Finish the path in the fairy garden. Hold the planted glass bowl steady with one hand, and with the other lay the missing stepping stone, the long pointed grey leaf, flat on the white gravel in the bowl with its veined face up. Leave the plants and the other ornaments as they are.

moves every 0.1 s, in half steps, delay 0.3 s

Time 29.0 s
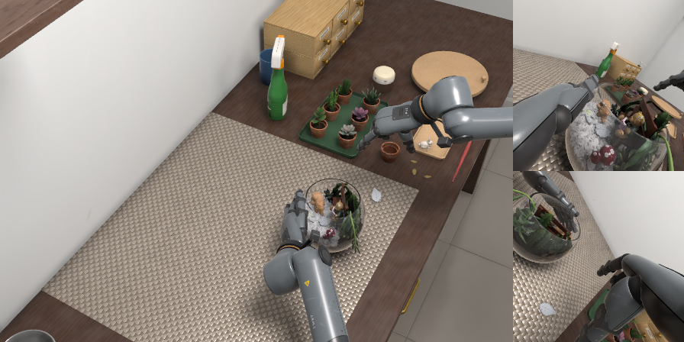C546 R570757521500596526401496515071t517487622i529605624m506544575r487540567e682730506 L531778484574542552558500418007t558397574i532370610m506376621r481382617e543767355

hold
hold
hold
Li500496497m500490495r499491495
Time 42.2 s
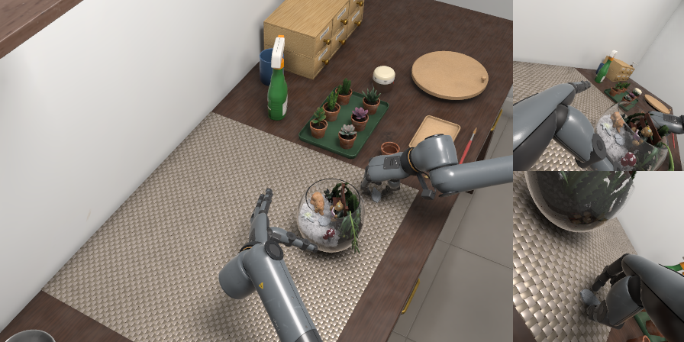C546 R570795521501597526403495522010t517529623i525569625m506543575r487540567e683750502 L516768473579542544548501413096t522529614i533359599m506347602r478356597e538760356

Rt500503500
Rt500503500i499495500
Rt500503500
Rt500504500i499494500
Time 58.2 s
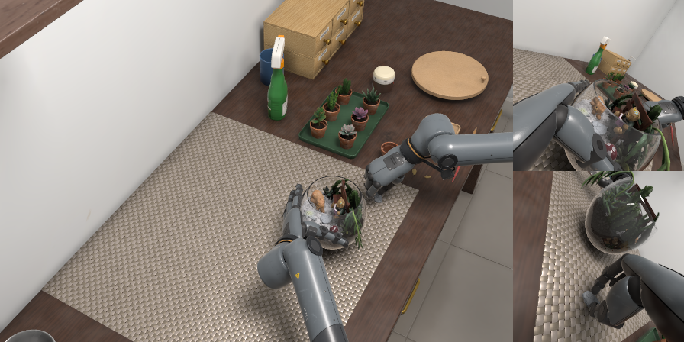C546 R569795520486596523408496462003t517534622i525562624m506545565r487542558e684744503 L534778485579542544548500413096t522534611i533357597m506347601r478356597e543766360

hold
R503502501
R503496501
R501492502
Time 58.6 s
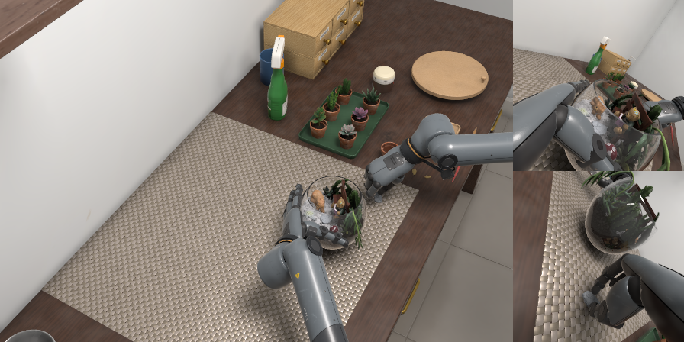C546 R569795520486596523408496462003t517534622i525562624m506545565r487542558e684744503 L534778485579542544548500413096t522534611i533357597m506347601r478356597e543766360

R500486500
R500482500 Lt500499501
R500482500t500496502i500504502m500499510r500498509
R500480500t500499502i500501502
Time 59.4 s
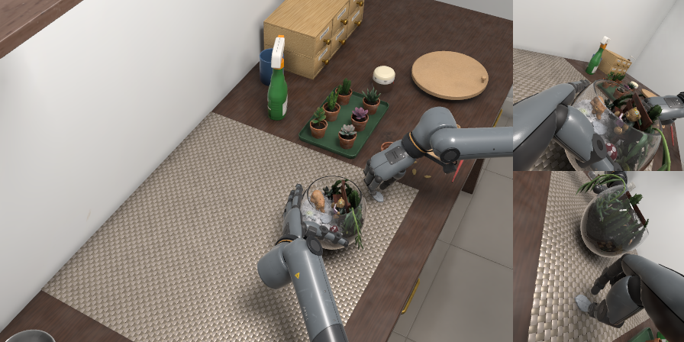C546 R569790520487597523408496462004t517532623i525562625m506543574r487540566e684741504 L534778485579542544548500413096t523533611i533357597m506347601r478356597e543766360

Rt500504500i500495500 L501500502t499500500
Rt500504500i500495500
Rt500504500i500495500 L500500500t499502499
Rt500503499i500496499m500500499r500500499 Lt499501499
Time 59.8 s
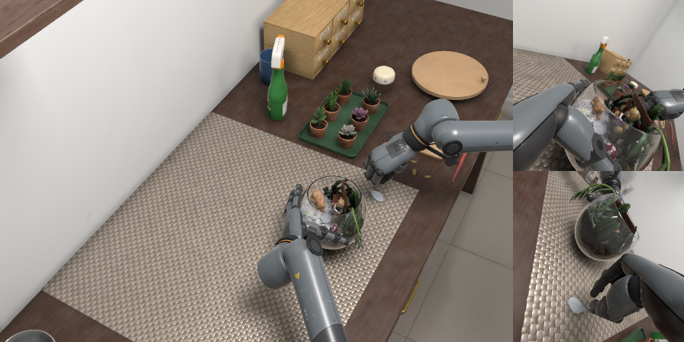C546 R569785519487597523408496462000t517537624i524556625m506544575r487540567e685739504 L534778485579542544548500412096t523529615i533357596m506347601r478356597e543766360

Rt501507498i500492497m500500497r500500497
R500500500t501508498
Rt501505499i500496499m500500497r500500497
Rt501504499m500500497r500500497
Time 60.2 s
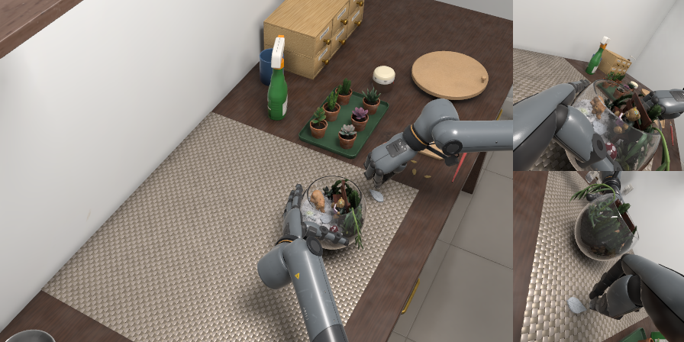C546 R569785520487597522408496462000t517540624i524552625m506544574r487540566e684739504 L534778485579542544548500412096t523531614i533357596m506347601r478356597e543766360

Rm500500497
Rt501504499r500501498
hold
hold
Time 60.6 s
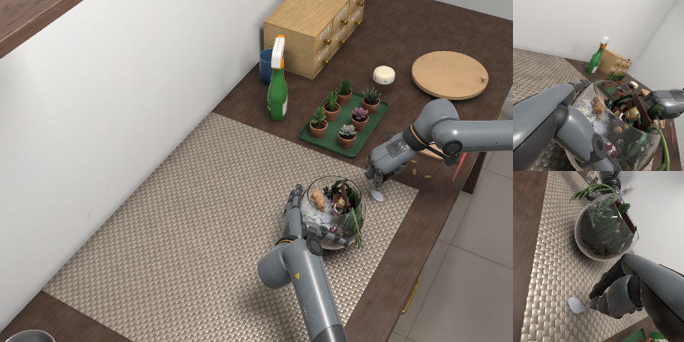C546 R569785519487597522408496462000t516542624i524552625m506544570r487540562e684739504 L534778485579542544548500412096t522532612i533357596m506347601r478356597e543766360

Rt501504499
Rr500500501
Rt501503499m500500501
Ri500496499
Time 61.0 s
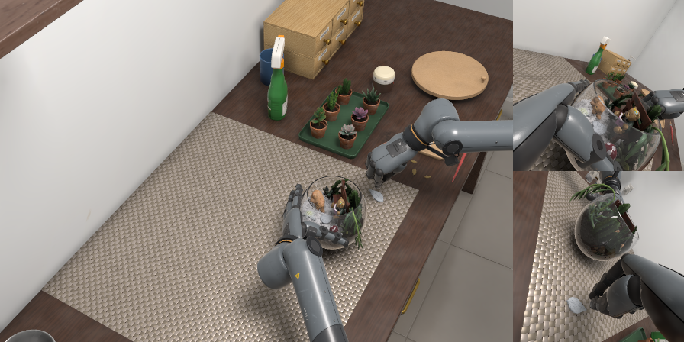C546 R569785519487597522408496462000t516541624i524552625m506544569r487541561e684739504 L534778485579542544548500413096t522532612i533357596m506347601r478356597e543766360

hold
hold
Rt501503499i500497499m500500501r500499501
Rt500502499i500498499m500500502r500499502
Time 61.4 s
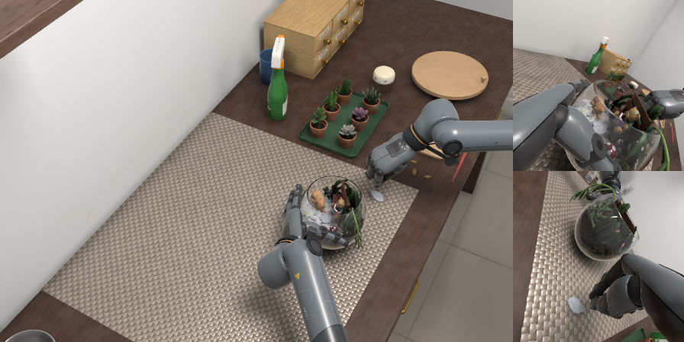C546 R569785519487597522408496462000t516541624i524552625m506544570r487541562e684739504 L534778485579542544548500413096t522532612i533357596m506347601r478356597e543766360

Ri500499499m500500503r500499503
hold
hold
Rm500500501r500500501
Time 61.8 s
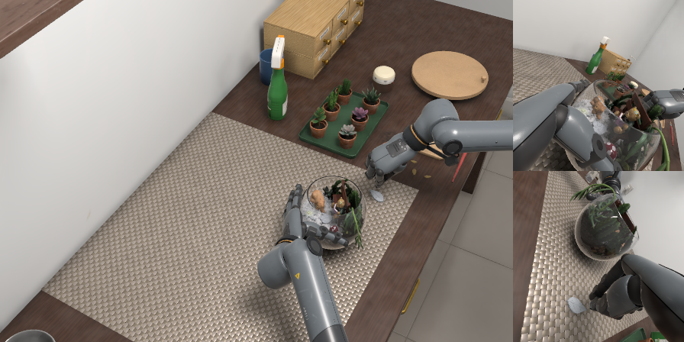C546 R569785519487597522408496462000t516540624i524550625m506544571r487540563e684739504 L534778485579542544548500413096t522532612i533357596m506347601r478356597e543766360

hold
hold
hold
hold
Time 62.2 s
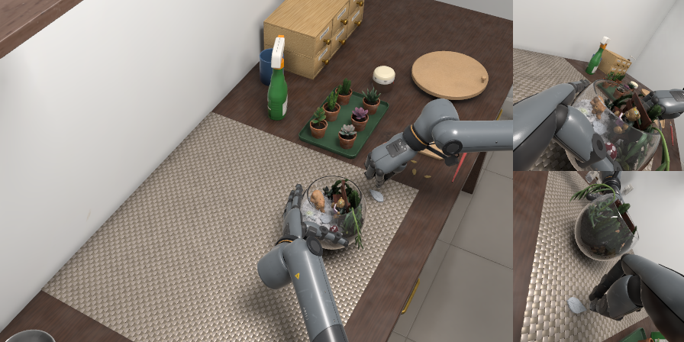C546 R569785519487597522408496462000t515539624i524549624m506544573r487540565e684739504 L534778485579542544548500413096t522532612i533357596m506347601r478356597e543766360

hold
hold
hold
hold
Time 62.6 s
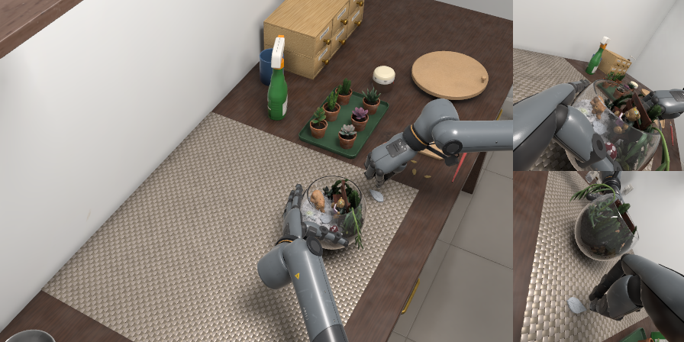C546 R569785519487597522408496462000t515539624i524549624m506544573r487540565e684739504 L534778485579542544548500413096t522532612i533357596m506347601r478356597e543766360

Ri500501500
hold
hold
hold
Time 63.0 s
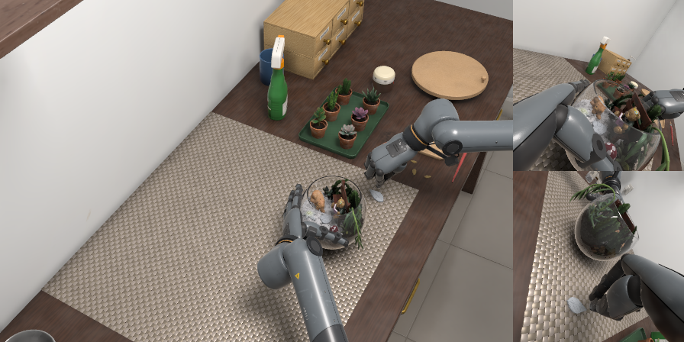C546 R569785519487597522408496462000t515539624i524549624m506544573r487540565e684739504 L534778485579542544548500413096t522532612i533357596m506347601r478356597e543766360

hold
hold
Rt500503499
Ri500502500
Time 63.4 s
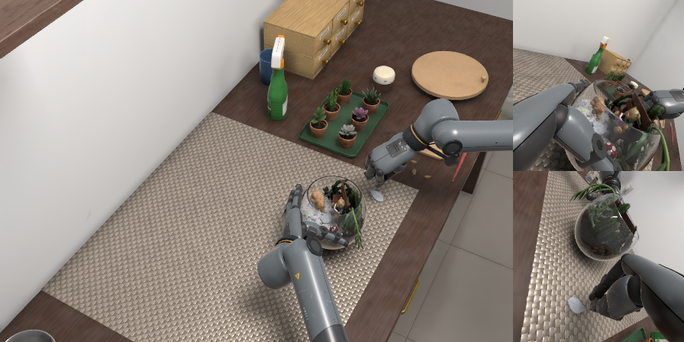C546 R569785519487597522408496462000t515539624i524549624m506544573r487540565e684739504 L534778485579542544548500413096t522532612i533357596m506347601r478356597e543766360

hold
hold
R500500500497500499500t501500499i501505501
R501502502495500496500t500490500i501515503m500500501r500500501
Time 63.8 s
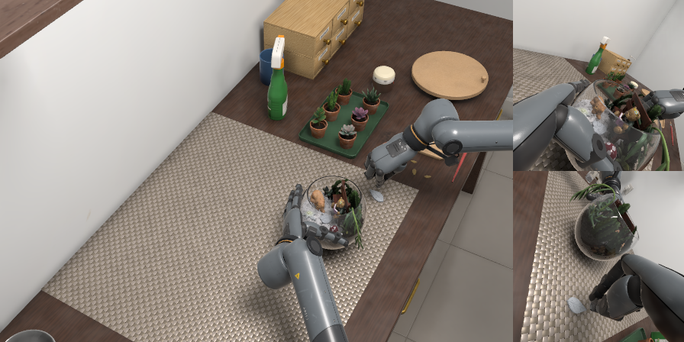C546 R569785519487597522408496462000t515539624i524549624m506544573r487540565e684739504 L534778485579542544548500413096t522532612i533357596m506347601r478356597e543766360

R502504503491500494500t501481500i502523501
R501506504487500492500t501481500i502521501m500500501r500500501
R501508504486500490500t501488500i502517499
R503508505486500490500i501507499
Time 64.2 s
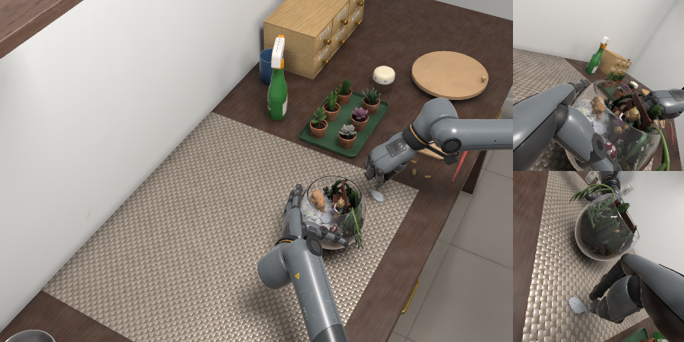C546 R570785520489598519408497462004t515531624i525560627m506544574r487540566e683739505 L534778485579542544548500413096t522532612i533357596m506347601r478356597e543766360

R503508505486500490500t500499500i500502499
R502506503486500490500
R501506502487500492500t500501500
R501506502490500492500t501501500i500499500
